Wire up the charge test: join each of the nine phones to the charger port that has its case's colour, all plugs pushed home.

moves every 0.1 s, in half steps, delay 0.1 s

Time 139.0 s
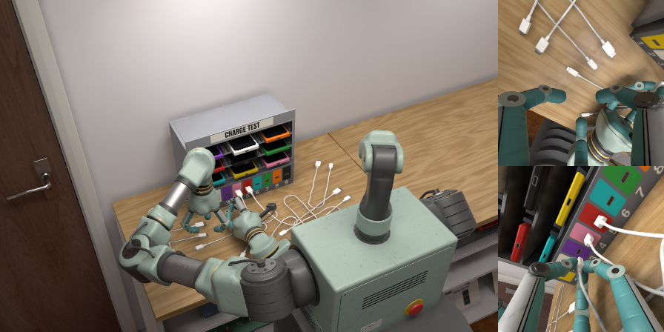C541 R477800551459511590504599490003t500487645i505506644m495506644e571793506 L459790520500600500501500600048t500532633i528484633m472485633e429752460

R494498511503516496500
R487500520505530495500
R484500524503530494500
R487500522503520496500
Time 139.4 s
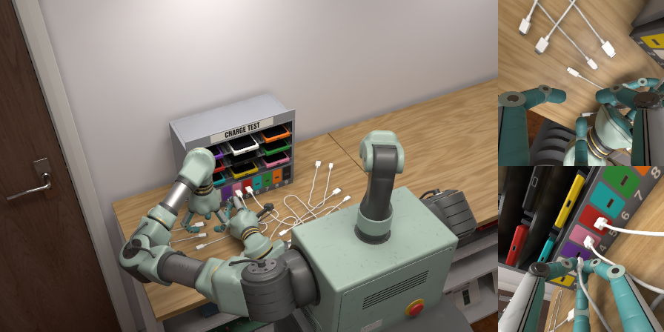C541 R476800553467511594505599491003t500487645i505506644m495506644e567793504 L459790520500600500501500600048t500532633i528484633m472485633e429752460

R493498519
R495496518
R497496520
R495496521
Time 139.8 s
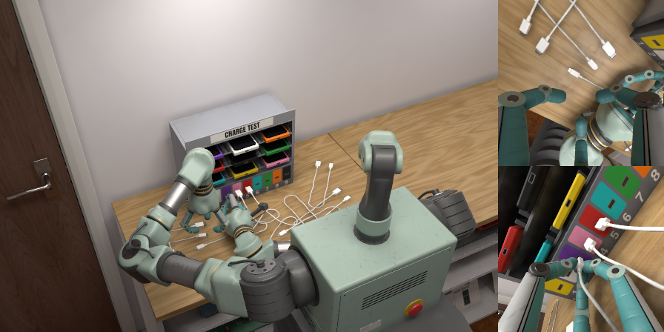C541 R474800557473510596506599491003t500487645i505505644m495506644e560791502 L459790520500600500501500600048t500532633i528484633m472485633e429752461

R494498527t500528481i471481471m530480470e487480520
R491498533t500531478i468479466m532478465
R490498539t500533475i466477461m535477460
R490498543
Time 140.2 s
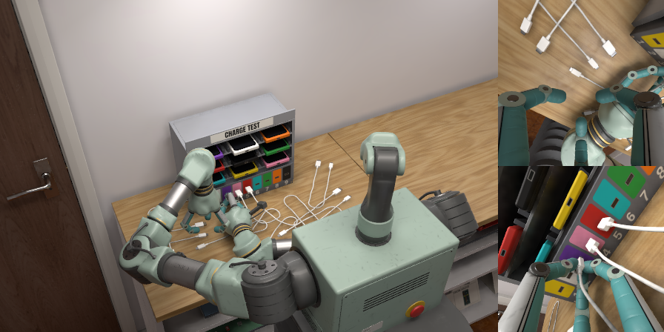C541 R473800558473510596506599491003t500488644i505506643m495506644e559790503 L459790520500600500501500600048t500532633i528484633m472485633e429752460

hold
Rt500531477
R495498523502500500500
R498498516506500503500
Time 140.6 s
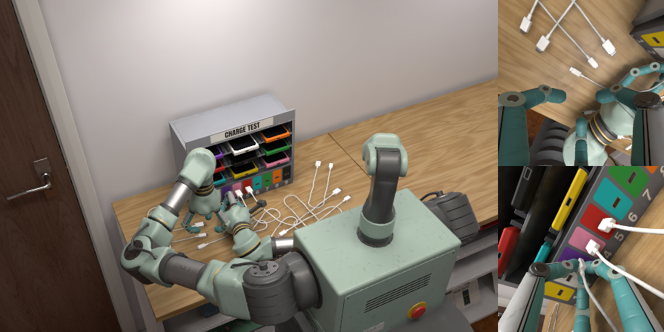C541 R473801559473510596506599491003t500489643i505507643m495507644e558788504 L460790520500600500501500600048t500532633i528484633m472485633e429752461

R501500510
R503498507
R503498505 L502498500
hold
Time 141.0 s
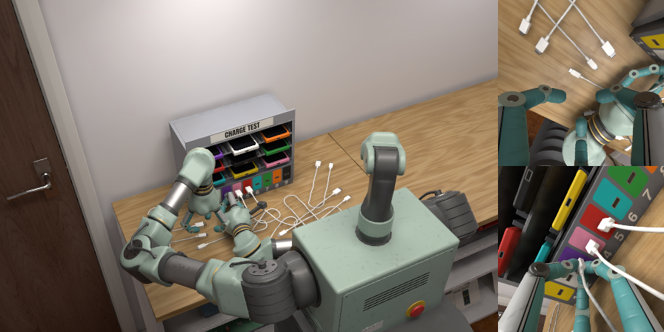C541 R473801559472507596504600493003t500489643i504507643m495507644e559789504 L459790520500600500501500600048t500532633i528484633m472485633e429752461

hold
hold
R502496498
hold
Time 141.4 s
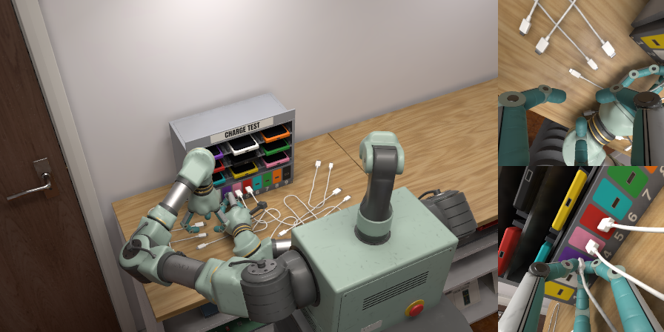C541 R473801559472507596504600494003t500489644i504507643m495507644e559789504 L459790520500600500501500600048t500532633i528484633m472485633e429752461

hold
hold
hold
hold
Rm534476460
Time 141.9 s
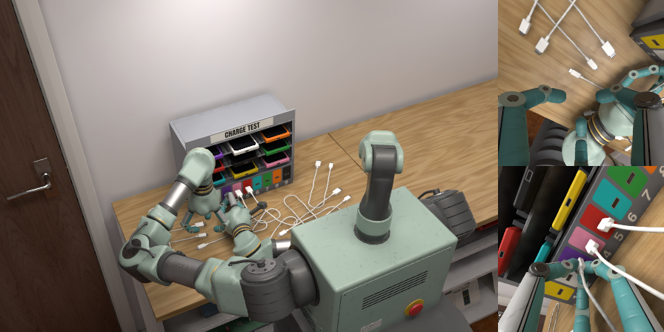C541 R473801559472507596504600494003t500489644i504507643m495507644e559790504 L459790520500600500501500600048t500532633i528484633m472485633e429752461

Ri468476461m533476460
Rt500530478i469477463m532477462
Rt500516491i484487485m516487485 L502498498500494500500
Rt500499500i503500500m497500500 L502500498500484500500
Rt500498500i504501500m496500500 L498502498500464500500
Rt500497500i504501500m496501500 L496504497500442502500
Rt500497500i504501500m496501500 L492508497500422502500
